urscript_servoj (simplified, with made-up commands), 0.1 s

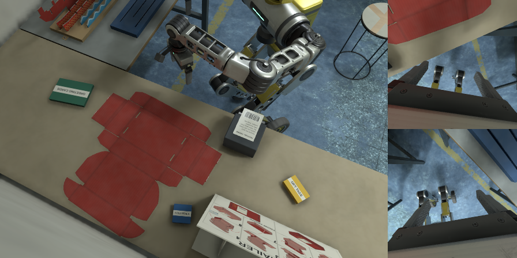R joints 140 65 -113 125 -60 97 -122, 313 -253 144, 0 0 -100, 0 -100 0, 110. L joints 108 17 -91 81 -73 97 -115, 462 39 124, 0 0 -100, 0 -100 0, 110. Torso joints 226. Base. Camera 721 654 990, -19 -39 -90, -89 47 -1
right: servoj([2.4488, 1.1321, -1.9791, 2.1803, -1.0554, 1.6986, -2.1348])
right: rq_move(0)
left: servoj([1.8916, 0.2956, -1.5920, 1.4159, -1.2790, 1.6896, -2.0077])
left: rq_move(0)
set_torso([0.226])
set_base([0.000, 0.000, 0.0000])

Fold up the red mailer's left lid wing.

right: servoj([2.4459, 1.1261, -1.9792, 2.1770, -1.0555, 1.6974, -2.1340])
left: servoj([1.8907, 0.3024, -1.5911, 1.4195, -1.2787, 1.6892, -2.0099])
set_base([0.031, 0.000, 0.0524])
